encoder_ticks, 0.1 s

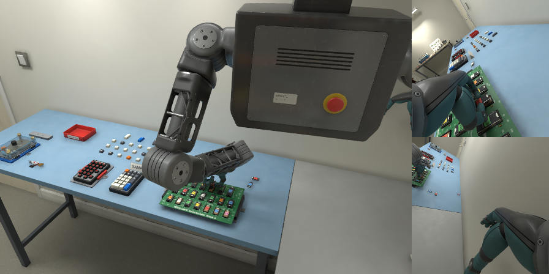R joints -5 127 -36 128 3 17 76, 352 -382 308, 1 -1 -100, 64 77 0, 96, tips 15 -12 123, 21 106 124, 4 106 125, -13 107 122. L joints -43 13 -24 118 -42 -89 115, 162 251 29, 0 0 -100, -13 -99 0, 4, tips 18 -33 106, 18 -60 108, 7 -45 66, -10 -41 59. Torso joints 578. Base. Camera -721 81 803, 83 19 -52, 23 -97 1
1986,3496,1635,3505,2081,2243,2916,96,15,-12,123,21,106,124,4,106,125,-13,107,122,1562,2191,1778,3390,1572,1030,3360,4,18,-33,106,18,-60,108,7,-45,66,-10,-41,59,578,0,0,2048

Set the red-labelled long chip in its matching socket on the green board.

1987,3496,1635,3506,2081,2243,2916,96,15,-12,123,21,106,124,4,106,125,-13,107,122,1564,2191,1778,3380,1571,1038,3364,0,18,-35,105,19,-57,107,7,-45,66,-10,-41,59,578,0,0,2048
